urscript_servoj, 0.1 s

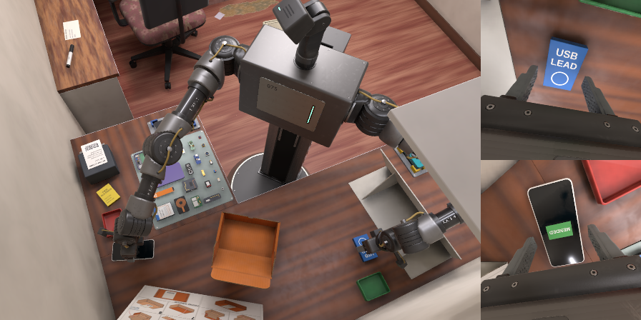R joints 85 7 -131 26 -63 25 -1, 702 -315 39, 7 -12 -99, -86 -50 0, 83. L joints 95 76 -123 121 -66 -5 -3, 316 455 45, -10 -10 -99, 70 -71 0, 71. Torso joints 784. Base. Camera 835 136 1352, -42 -18 -89, -44 90 3
servoj([1.4776, 0.1227, -2.2833, 0.4606, -1.1009, 0.4438, -0.0123]) # right
rq_move(63) # right
servoj([1.6603, 1.3316, -2.1448, 2.1174, -1.1433, -0.0904, -0.0607]) # left
rq_move(89) # left
set_torso([0.784])
set_base([0.000, 0.000, 0.0000])

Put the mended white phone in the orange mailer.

servoj([1.4802, 0.1281, -2.2745, 0.4697, -1.1037, 0.4341, -0.0129]) # right
servoj([1.6599, 1.3318, -2.1449, 2.1163, -1.1427, -0.0901, -0.0620]) # left
set_base([0.000, 0.000, -0.0004])
